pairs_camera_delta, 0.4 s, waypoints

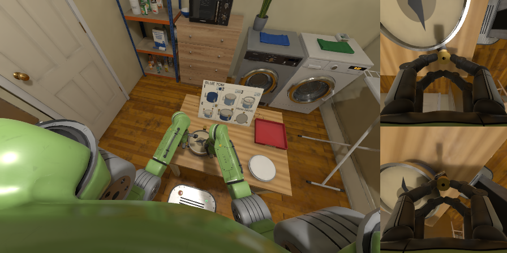R 127 157 788, 0 51 86, 29 83 -49, 20, tips 19 -18 146, 18 18 146, -18 6 142, -18 -6 142. L -45 103 820, 0 51 86, -25 83 -50, 21, tips 18 19 146, 18 -18 146, -18 -7 142, -18 5 142. Base. Camera 1629, 0 -51 -86

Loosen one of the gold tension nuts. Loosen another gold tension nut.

R: position x=+10 y=+9 z=-6 rotation rx=-0.2 ry=-26.3 rz=-44.2 grip=-14 thumb thumb_x=+0 thumb_y=+14 thumb_z=-5 index index_x=+1 index_y=-20 index_z=-8 middle middle_x=+0 middle_y=-7 middle_z=-3 ring ring_x=+0 ring_y=+7 ring_z=-3 | L: position x=+3 y=+13 z=-8 rotation rx=-0.1 ry=-26.4 rz=-44.2 grip=-15 thumb thumb_x=+0 thumb_y=-12 thumb_z=-5 index index_x=+0 index_y=+20 index_z=-8 middle middle_x=+0 middle_y=+8 middle_z=-4 ring ring_x=+0 ring_y=-7 ring_z=-4 | base forward=+0 left=+0 turn_left=+0.0
